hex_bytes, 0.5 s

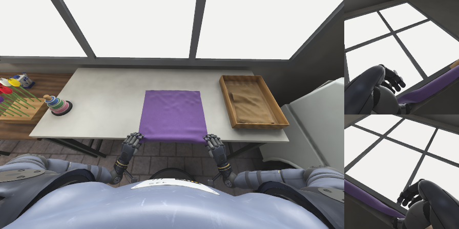R 188 626 220, -38 34 86, -14 -94 31, 31, tips 15 22 124, 21 68 125, 4 68 126, -13 69 122, -27 74 109. L -174 626 229, 43 34 83, -16 94 -30, 32, tips 15 -22 124, 21 -69 125, 4 -68 125, -13 -67 122, -28 -71 109. Base. Head 3 58. Camera 639, 0 85 53, 100 0 0

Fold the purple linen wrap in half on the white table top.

8067C8808800800800DA880284880180079280180079180180079E8008007A480080883E809800800800D1B8027B280280082F8008008628018008768017FE86F801800800800800800
